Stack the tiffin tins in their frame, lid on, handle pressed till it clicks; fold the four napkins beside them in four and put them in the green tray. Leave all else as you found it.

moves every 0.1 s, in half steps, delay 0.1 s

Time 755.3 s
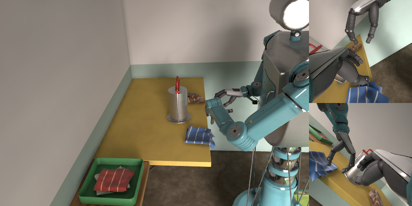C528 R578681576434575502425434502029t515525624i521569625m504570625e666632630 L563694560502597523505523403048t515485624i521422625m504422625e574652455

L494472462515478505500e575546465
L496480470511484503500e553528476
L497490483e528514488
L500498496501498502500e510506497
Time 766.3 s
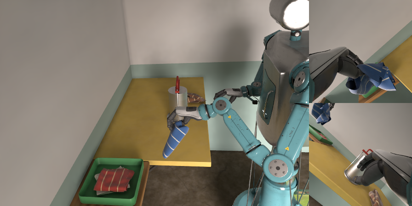C528 R579681576434575503425433502029t515525624i521569625m504570625e667632630 L507648480447585509583553485000t516461624i521445625m504445625e590654418

B510518461
B514523447
B516526439
B517527437
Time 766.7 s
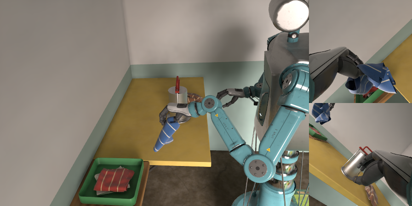C528 R582681577434575512426433512029t515525624i521569625m504570625e675632621 L498648491449585516581553475000t516461624i521445625m504445625e575654419

B516525441
B514521450
B510516462
B505509478
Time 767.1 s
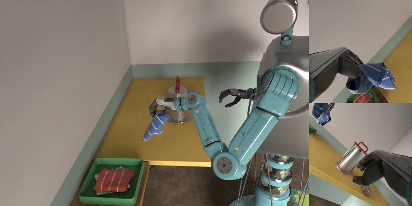C528 R586681578437575523429434525029t515525624i521569625m504570625e686632605 L489648508453585525575553461000t516461624i521445625m504445625e551654424

hold
hold
hold
hold
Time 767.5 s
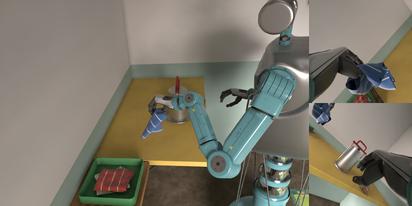C528 R587681578438575524430433526029t515525624i521569625m504570625e688632601 L488648511453585526574553459000t516461624i521445625m504445625e546654425

hold
hold
hold
hold
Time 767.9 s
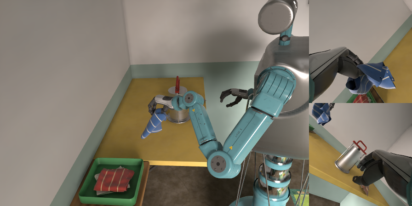C528 R587681578438575524430433526029t515525624i521569625m504570625e688632601 L488648510453585526574553459000t516461624i521445625m504445625e547654425

hold
R500506500 L500506500e507514508
R500520500e501518497 L500520500e516536516
R500536500e502534496 L498538501e520556523
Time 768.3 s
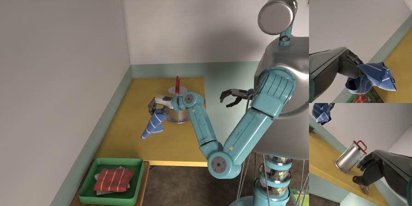C528 R587682578438575524430433526029t515525624i521569625m504570625e688633601 L488649510453585526574553459000t516461624i521445625m504445625e547655426

R500548500e501544495 L498550501e523566523
R500554500e500546493 L501554502e524568521
R500550500499500498500e500544496 L501548502500500500500e518562519
R500544500e499540498 L500544500e513558518
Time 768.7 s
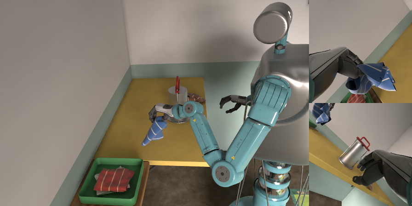C528 R587693578438575524430434526029t515525624i521569625m504570625e688641600 L488660511454585526574553459000t516461624i521445625m504445625e552669430

R500540500500500500500e499538498 L500542500e509554515
R500540500e499538498 L500540500e509554515
R500540500e501538497 L500538500e511556519
R500532500e500534500 L500530500e507554524
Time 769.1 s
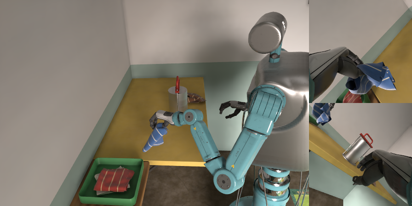C528 R587702578438575524430434526029t515525624i521569625m504570625e688650599 L488669511454585526574553459000t516461624i521445625m504445625e555681433

R500516500501500502500e503522501 L502514499e505542525
Re503508498 Le506520518
hold
hold
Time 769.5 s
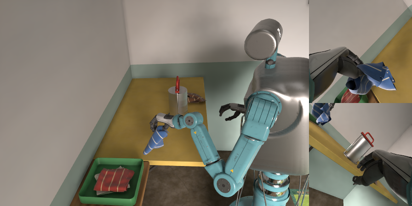C528 R587704578438575524430433526029t515525624i521569625m504570625e689655599 L488672511454585526574553459000t516461624i521445625m504445625e556689438

hold
hold
hold
hold
hold
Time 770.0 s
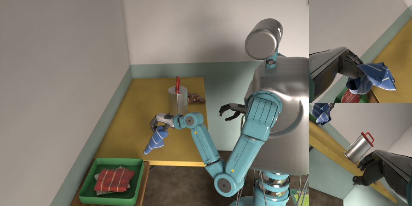C528 R587705578438575524430433526029t515525624i521569625m504570625e689655599 L488672510454585526574553459000t516461624i521445625m504445625e556689438

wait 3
L496498498
L485492486
L468486470498498497500
L450480455497496495500
L438478446496496493500
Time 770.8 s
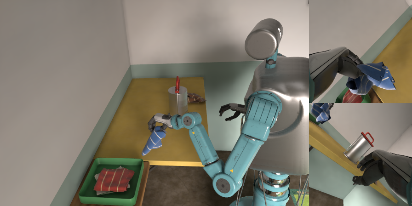C528 R587705578438575524430433526029t515525624i521569625m504570625e689655599 L485670507454585525575552459000t516461624i521445625m504445625e554688436

L431478443496496493500
L428478445496496493500
L426482449496494493500t500491497i500507498
L424486450495494491500t500492497i500506498
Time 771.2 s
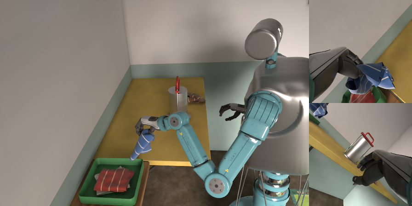C528 R587705578438575524430433526029t515525624i521569625m504570625e689655599 L471666496458588521579547460000t516461624i521445625m504445625e544681431

L423490452497496490500t500491497i500507498m501503499
L424494454498496492500t500493498i499506498
L426498458496496493500t500491497
L428500461496496493500t500489496i499507497m500504498
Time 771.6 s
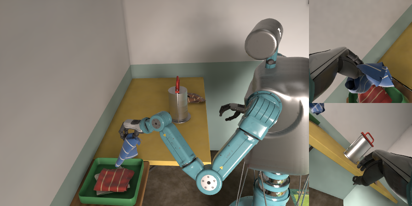C528 R587705578438575524430433526029t515525624i521569625m504570625e689655599 L454664485463591517583540462000t516461624i521446626m504446625e534674429

L428500464496496493500t500487496i499509497
L427502467496496493500t501486495i500510496m500504498
L426504469496496493500t501484495m500505498
L426504474496496493500t501483494i499511496
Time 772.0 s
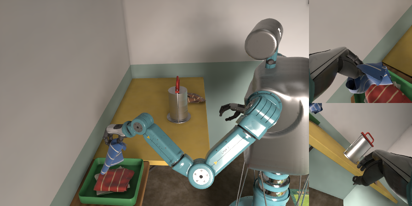C528 R587705578438575524430433526029t515525624i521569625m504570625e689655599 L439664477469594513586534463000t516461624i521446626m504446625e526666430

L430506481497496495500
L437510488498496497500m501506497
L449518496499496498500i499512495
L460522498499496498500
